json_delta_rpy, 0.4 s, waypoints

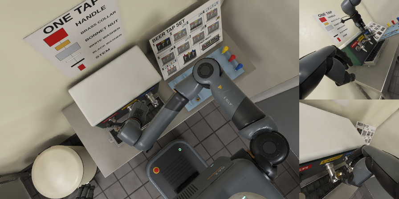R 465 -15 1031, 1 0 -100, 47 -88 0, 36, tips 17 21 123, 26 72 125, 6 73 125, -13 40 67. L 330 372 976, 37 -39 -84, -60 59 -54, 22, tips 17 -27 123, 25 -66 124, 6 -66 125, -14 -66 121. Base. Camera 316 44 2107, 15 -13 -98, -65 -76 0

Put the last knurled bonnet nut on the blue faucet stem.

{"right": {"position": {"x": -21.2, "y": -85.7, "z": 6.9}, "rotation": {"roll": 0.0, "pitch": -0.1, "yaw": 24.7}, "grip": 0.38, "thumb": {"thumb_x": 0.1, "thumb_y": -0.2, "thumb_z": 0.0}, "index": {"index_x": -0.1, "index_y": 0.4, "index_z": 0.0}, "middle": {"middle_x": 0.0, "middle_y": 0.2, "middle_z": 0.0}, "ring": {"ring_x": -0.1, "ring_y": 0.0, "ring_z": 0.1}}, "left": {"position": {"x": 0.2, "y": -1.1, "z": 0.9}, "rotation": {"roll": 0.1, "pitch": 0.0, "yaw": 0.0}, "thumb": {"thumb_x": 0.2, "thumb_y": 0.6, "thumb_z": -0.3}, "index": {"index_x": -0.4, "index_y": -0.1, "index_z": 0.0}, "middle": {"middle_x": 0.0, "middle_y": 0.2, "middle_z": -0.2}, "ring": {"ring_x": 0.3, "ring_y": 0.3, "ring_z": 0.0}}}
